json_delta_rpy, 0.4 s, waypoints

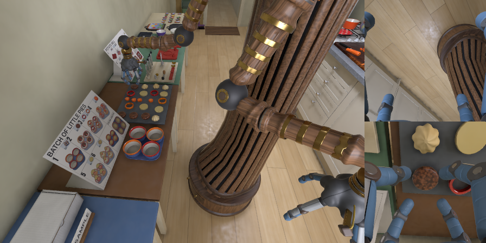R 532 -607 80, 0 0 -100, 91 42 0, 70, tips 0 -45 179, 44 0 179, 0 44 179, -44 0 179. L 109 588 224, 0 0 -100, 97 -25 0, 195, tips 0 110 179, 110 0 179, 0 -110 179, -110 0 179. Base. Camera 580 623 841, -23 -66 -72, -94 34 -1

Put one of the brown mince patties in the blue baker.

{"right": {"position": {"x": 4.2, "y": -0.7, "z": -44.9}, "thumb": {"thumb_x": 0.0, "thumb_y": -0.1, "thumb_z": 0.0}, "index": {"index_x": 0.3, "index_y": 0.0, "index_z": 0.1}, "middle": {"middle_x": 0.0, "middle_y": 0.4, "middle_z": 0.1}, "ring": {"ring_x": -0.3, "ring_y": 0.0, "ring_z": 0.1}}, "left": {"position": {"x": 0.6, "y": -0.3, "z": 0.1}}}
